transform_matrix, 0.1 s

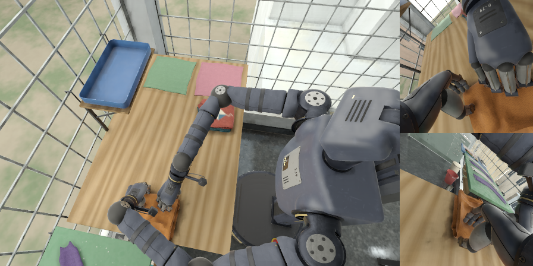R 520 154 32, 4 12 -99, 32 94 12, 38, tips 15 21 124, 21 73 125, 4 73 125, -13 74 121, -28 76 109. L 639 162 31, -2 11 -99, -11 99 12, 38, tips 15 -20 124, 21 -73 125, 4 -73 125, -13 -74 122, -28 -76 109. Base. Camera 364 259 934, 11 -44 -89, -98 -20 -2
right matrix: -0.946 0.321 0.040 0.520 0.324 0.939 0.116 0.154 0.000 0.122 -0.992 0.032; gripper: 0.038; thumb: 0.015 0.021 0.124; index: 0.021 0.073 0.125; middle: 0.004 0.073 0.125; ring: -0.013 0.074 0.121; little: -0.028 0.076 0.109
left matrix: -0.994 -0.108 -0.016 0.639 -0.109 0.987 0.115 0.162 0.003 0.116 -0.993 0.031; gripper: 0.038; thumb: 0.015 -0.020 0.124; index: 0.021 -0.073 0.125; middle: 0.004 -0.073 0.125; ring: -0.013 -0.074 0.122; little: -0.028 -0.076 0.109
base: 0.000 0.000 0.000

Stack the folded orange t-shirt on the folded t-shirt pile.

right matrix: -0.946 0.322 0.040 0.520 0.324 0.939 0.115 0.154 -0.001 0.122 -0.992 0.024; ring: -0.013 0.073 0.121; little: -0.028 0.075 0.109
left matrix: -0.994 -0.107 -0.015 0.639 -0.108 0.987 0.115 0.162 0.002 0.116 -0.993 0.023; ring: -0.012 -0.074 0.122; little: -0.027 -0.076 0.109
